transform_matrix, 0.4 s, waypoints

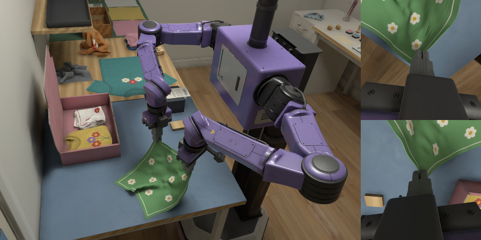R 409 45 119, 0 9 -100, 95 32 3, 2. L 347 219 130, -1 -14 -99, -85 -52 8, 1. Base. Camera 631 825 896, -28 -71 -64, -95 31 7
right matrix: -0.321 0.947 0.001 0.409 0.944 0.319 0.086 0.045 0.081 0.029 -0.996 0.119; gripper: 0.002
left matrix: 0.527 -0.850 -0.009 0.347 -0.842 -0.521 -0.140 0.219 0.115 0.081 -0.990 0.130; gripper: 0.001
base: 0.000 0.000 0.000

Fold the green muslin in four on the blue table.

right matrix: -0.187 0.982 0.027 0.388 0.971 0.180 0.160 0.023 0.152 0.056 -0.987 0.167; gripper: 0.000
left matrix: 0.316 -0.949 0.020 0.350 -0.933 -0.315 -0.177 0.210 0.174 0.037 -0.984 0.170; gripper: 0.000
